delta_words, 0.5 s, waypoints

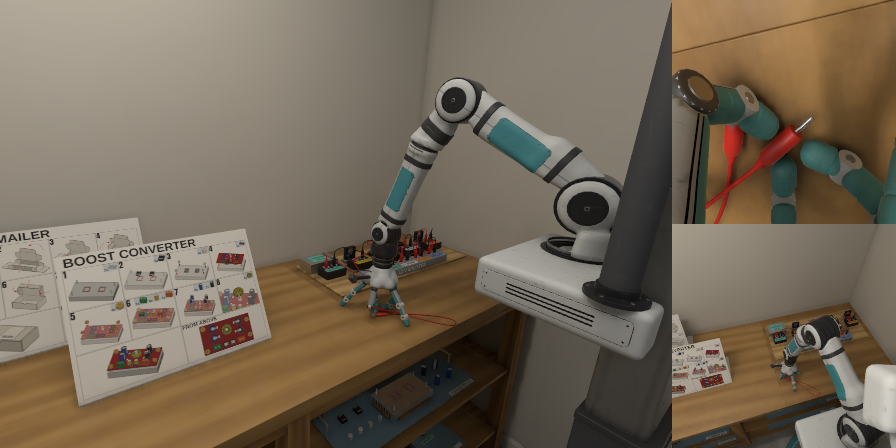R 153 571 1011, -3 100 -5, 49 6 87, 23, tips 0 -20 131, 105 -34 136, 11 16 131, -12 16 131, -105 -34 136. Base. Camera 570, 1 28 96, 100 -4 0

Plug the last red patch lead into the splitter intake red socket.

R down 1 tipaway 0 open 4t500498501i506498495m501501501r499501501l493498494 B500500500
